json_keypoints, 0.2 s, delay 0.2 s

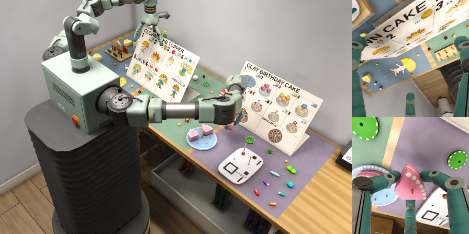R 540 -382 868, 0 0 -100, -12 -99 0, 37, tips 0 -26 146, 22 13 147, -24 14 146. L 577 206 1061, 0 0 -100, 0 -100 0, 142, tips 0 82 147, 71 -41 147, -71 -41 147. Base. Camera -529 -994 2018, 54 49 -68, 69 -72 4
{"right": {"points": [540.0, -381.9, 987.8, 543.6, -354.0, 867.7, 536.5, -410.6, 867.9], "thumb": [0.0, -26.3, 146.3], "index": [22.4, 12.9, 146.5], "middle": [-23.7, 14.0, 146.3]}, "left": {"points": [576.7, 205.4, 1181.5, 576.6, 124.5, 1061.4, 576.5, 286.6, 1061.6], "thumb": [0.0, 82.0, 146.6], "index": [71.1, -41.1, 146.5], "middle": [-71.1, -41.1, 146.5]}, "base": [0.0, 0.0, 0.000]}

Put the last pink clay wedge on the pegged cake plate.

{"right": {"points": [474.3, -366.0, 999.8, 490.0, -352.4, 879.7, 458.1, -380.0, 879.9], "thumb": [0.0, -17.8, 142.8], "index": [10.4, 5.9, 141.5], "middle": [-12.2, 7.4, 141.2]}, "left": {"points": [577.0, 205.6, 1181.1, 576.9, 124.6, 1061.1, 576.8, 286.7, 1061.2]}, "base": [-0.1, 0.0, 0.000]}
